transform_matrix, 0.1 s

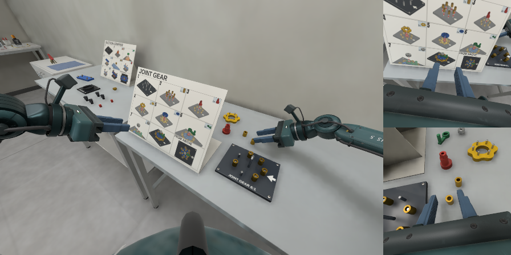R 534 -276 900, 43 67 -61, 84 -54 0, 41. L 430 208 1044, 61 -55 -57, -67 -74 0, 32. Base. Camera 115 0 1297, 77 0 -64, 1 -100 0
right matrix: 0.329 0.839 0.433 0.534 0.512 -0.544 0.665 -0.276 0.794 0.003 -0.609 0.900; gripper: 0.041
left matrix: 0.426 -0.669 0.608 0.430 -0.379 -0.743 -0.552 0.208 0.822 0.005 -0.570 1.044; gripper: 0.032
base: 0.000 0.000 0.000

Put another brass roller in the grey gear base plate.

right matrix: 0.329 0.839 0.433 0.535 0.512 -0.544 0.665 -0.275 0.793 0.003 -0.609 0.897
left matrix: 0.426 -0.669 0.609 0.430 -0.379 -0.743 -0.551 0.208 0.821 0.004 -0.570 1.044
